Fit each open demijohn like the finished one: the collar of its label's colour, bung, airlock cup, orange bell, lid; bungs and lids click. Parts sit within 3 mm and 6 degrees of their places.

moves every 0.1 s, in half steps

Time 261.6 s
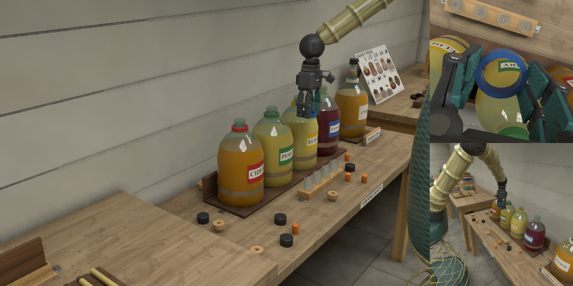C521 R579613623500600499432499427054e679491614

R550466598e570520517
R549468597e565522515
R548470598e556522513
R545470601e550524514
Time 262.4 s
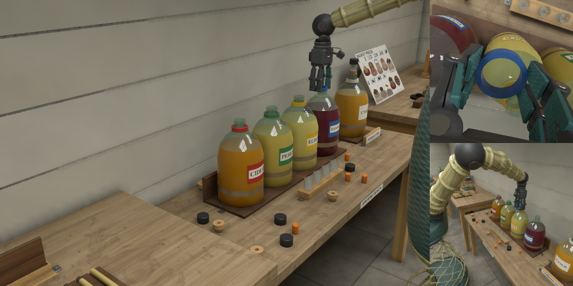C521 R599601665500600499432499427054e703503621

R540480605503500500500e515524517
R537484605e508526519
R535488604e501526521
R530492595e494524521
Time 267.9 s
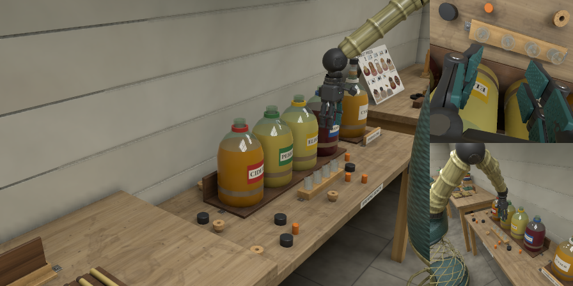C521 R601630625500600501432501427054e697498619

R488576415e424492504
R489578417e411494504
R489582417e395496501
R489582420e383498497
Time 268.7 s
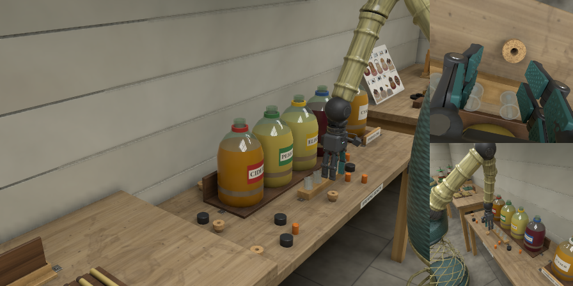C521 R597665593501600500432501427054e645497614

R496554463
R498534480
R500518490
hold
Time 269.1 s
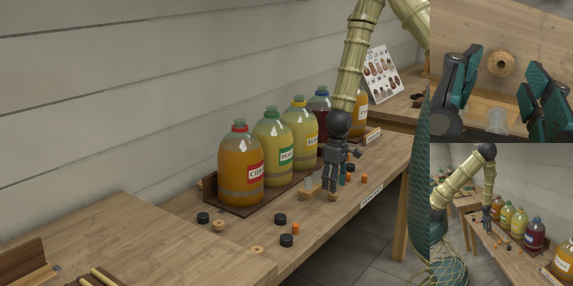C521 R596671589500600500432500427054e630500611

R498500499500498500500
hold
hold
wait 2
R502500501
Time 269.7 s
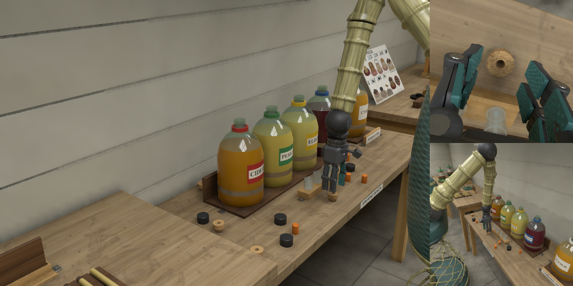C521 R596671589500600500432500426054e630501611

hold
hold
hold
R500512500
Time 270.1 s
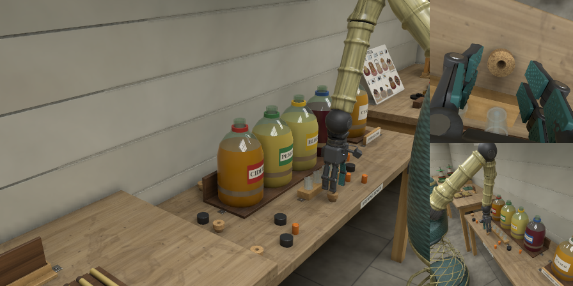C521 R596672589500600500432500427054e630501611

R502526501
R502532501
R500530500
R500524500
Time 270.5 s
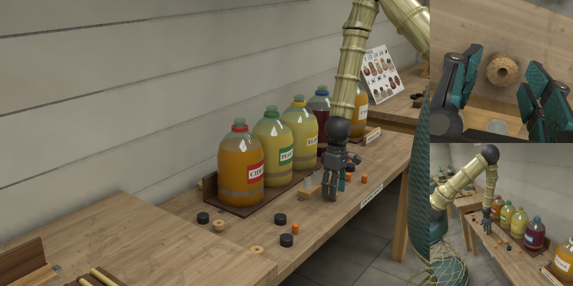C521 R596678589500600500432500427054e626506614

R500520500
R500510500
hold
hold
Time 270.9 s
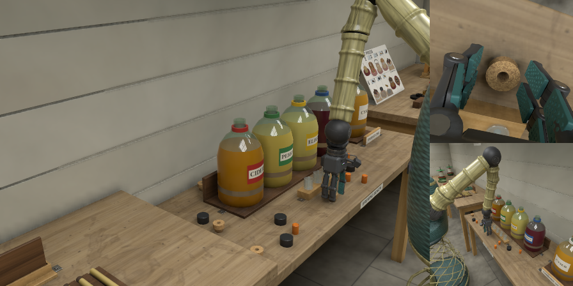C521 R596680589500600500432500427054e625509616

R500500497500500500471
hold
R500500500
hold
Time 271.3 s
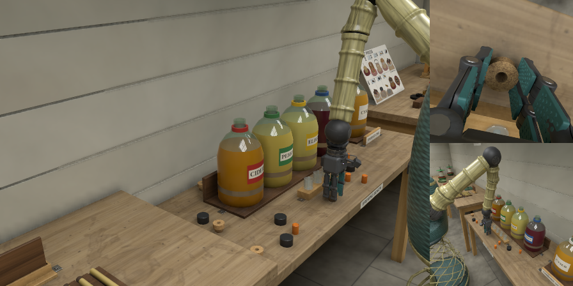C521 R596680589500600500432500427033e625509616

hold
hold
R500482500
R499458504
R496432515e541438464
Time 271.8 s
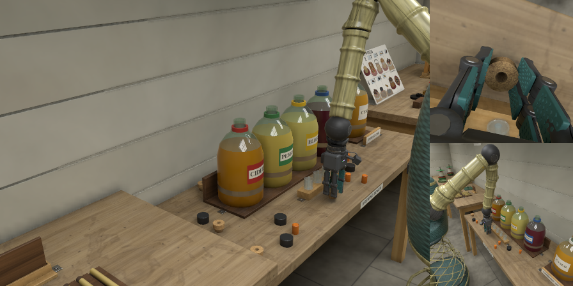C521 R596678589500600500432500427033e626504613

R493416525e591444490
R492404537e636458518
R492398542e656474528
R490396545e650484523
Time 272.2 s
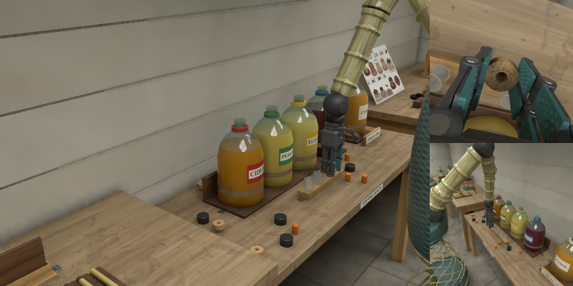C521 R595656597500600500432500427033e652494614

R487396549e630490513
R485398552e610494505
R487400556e597498500
R487404559e582502499
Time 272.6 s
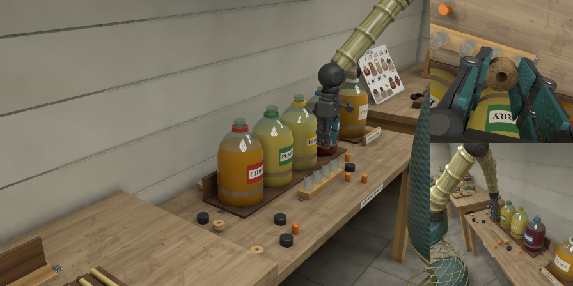C521 R592634608500600500432500426033e678493615

R485404562e565502498
R484408566e551502497
R482410572e540504498
R482416575e528506499
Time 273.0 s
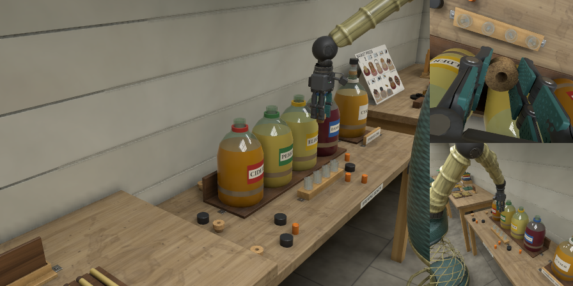C521 R589614622500600499432500426033e691493615

R480420578e518506504
R479424585e505506507
R478432592e495508509
R476450598e483514515
